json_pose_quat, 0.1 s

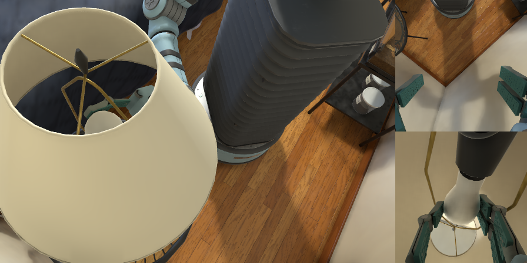R 398 -567 1067, 48 -64 61, 85 50 -14, 58. L 537 85 1085, 0 0 -100, 0 100 0, 120. Camera 603 -534 1534, -35 21 -91, 20 97 15
{"right": {"position": [0.398, -0.567, 1.067], "rotation": [0.762, 0.164, 0.413, -0.470], "gripper": 0.058}, "left": {"position": [0.537, 0.085, 1.085], "rotation": [0.002, 0.001, -1.000, 0.000], "gripper": 0.120}}

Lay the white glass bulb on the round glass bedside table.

{"right": {"position": [0.397, -0.568, 1.068], "rotation": [0.793, 0.134, 0.424, -0.416], "gripper": 0.055}}
